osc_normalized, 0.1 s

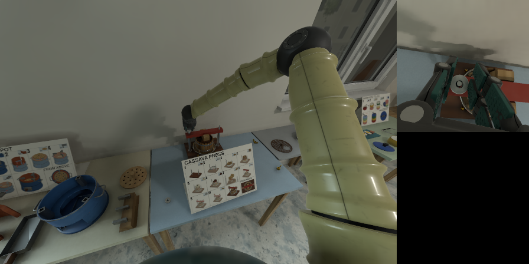R 892 -56 258, 60 0 -80, -1 -100 0, 29. Base. Camera 137 -13 779, 79 -11 -60, -14 -99 0

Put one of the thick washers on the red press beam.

[0.000, 0.000, -0.025, 0.000, 0.000, 0.000, 1.00, 0.000, 0.000, 0.000]
